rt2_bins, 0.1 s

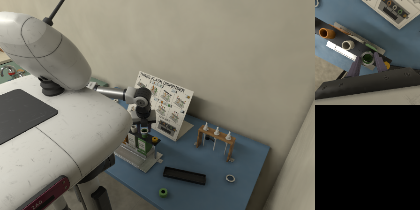R 559 50 165, 15 14 -98, 67 -74 0, 39. Base. Camera -49 -482 852, 67 49 -56, 59 -81 -1

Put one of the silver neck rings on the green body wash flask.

0 128 128 126 128 128 128 254 128 128 128
